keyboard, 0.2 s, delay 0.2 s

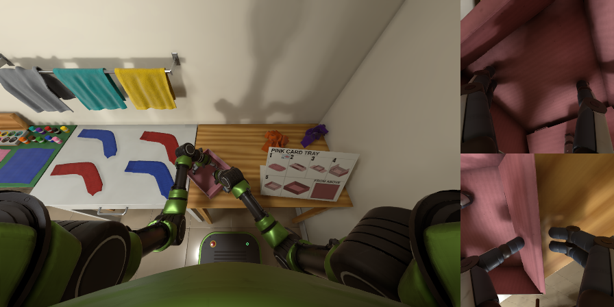R -45 838 321, -2 100 2, 72 3 -69, 34, tips 0 -27 128, 12 24 130, -12 24 129. L -150 852 425, 0 100 1, 98 0 17, 126, tips 0 75 146, 12 -74 147, -12 -74 147. Base. Head 0 57. Camera 869, 0 84 54, 100 0 0

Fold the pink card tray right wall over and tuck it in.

R> r4 i1 j2 x4 thumb 0 1 0 index 0 -1 0 L> thumb 0 -1 -1
